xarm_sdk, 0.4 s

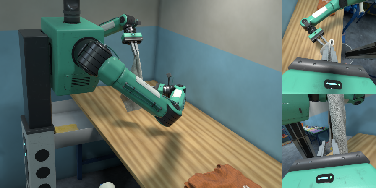R 462 51 1058, -79 61 -1, 61 79 0, 20. L 451 124 1238, -1 -67 -74, -100 1 0, 6. Base. Camera -349 -1418 1696, 45 81 -37, 89 -46 6
right.set_servo_cartesian([462.0, 51.5, 1058.5, -146.7, -89.6, 108.8])
right.set_gripper_position(158)
left.set_servo_cartesian([450.5, 124.1, 1238.1, -179.9, -42.0, -90.6])
left.set_gripper_position(43)
base.move(0.0, 0.0, 0.0)

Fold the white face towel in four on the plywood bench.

right.set_servo_cartesian([451.4, 53.4, 1059.9, -135.8, -89.6, 97.9])
left.set_servo_cartesian([450.5, 124.1, 1238.2, -179.9, -41.9, -90.7])
left.set_gripper_position(53)
